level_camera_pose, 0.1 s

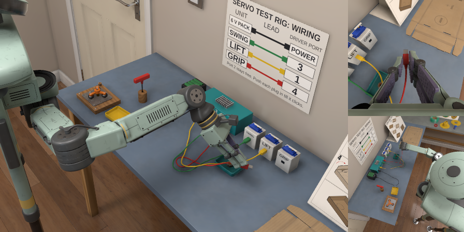R 204 887 912, 62 73 -28, -40 -1 -91, 13. Base. Camera 1013, 0 62 78, 100 0 0
R551722478562573472460499409013 B500500500

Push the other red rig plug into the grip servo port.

R558722479568573490486500401000
